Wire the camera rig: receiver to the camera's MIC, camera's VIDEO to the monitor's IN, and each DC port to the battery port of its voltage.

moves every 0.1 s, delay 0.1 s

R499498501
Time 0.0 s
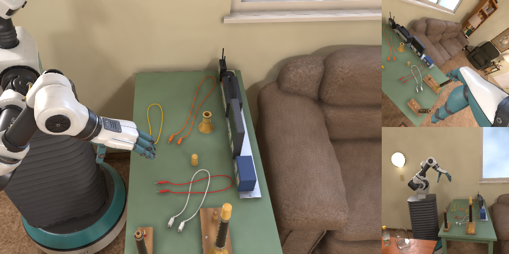C549 R463670377500600500595500531096t515488623i521606624m504606625r487607622l472604602e383677373

Rm500498500
Ri498500500m500481499r500489501l500498501
Ri496500500m500456485r500458494l502476507
Ri495500500m502445462r502437467l506446496
Rm502459456r503449447l507439468
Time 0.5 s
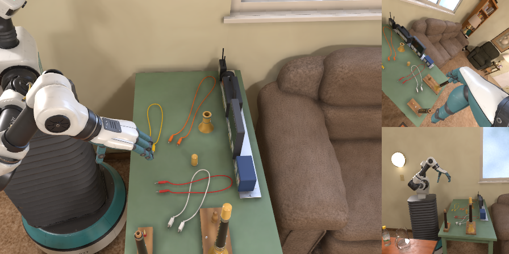C549 R463670377500600500595500531086t515488623i518605624m504572617r487577620l473589608e383677373

Ri498500500m502482469r502477457l505461455
Rl501489465
Rm500499494l500500486
Rm500500495r500500498l501500496
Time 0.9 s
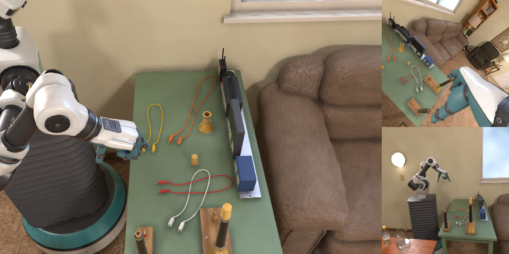C549 R463670377500600500595500531072t515488623i516605624m506543578r490539571l478538563e383677373

R500496501r500500498l501500498e501499500
R499490501r500500498l501500498e499492500
R498482501r500500498e497483499
R498475501500500499500l500500499e494473499
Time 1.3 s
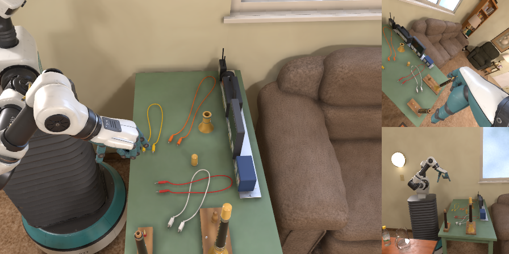C549 R463668377500600500595500531072t515488623i515605624m506543574r490539569l479538561e382673373

R498469501r500500498e488460502
R499471501r500501499l500501499e489460503
R500474502r500501499e493467502
R501478502e498475500
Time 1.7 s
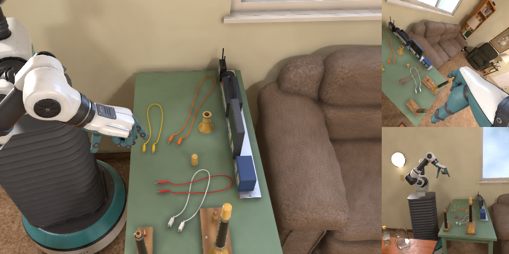C549 R462657377501600500595499531072t515488623i515605624m506543574r490540567l479539560e377657374

R501478501e498476500
R501480501e500480499
R501480502e500480499
R501480502e500478499
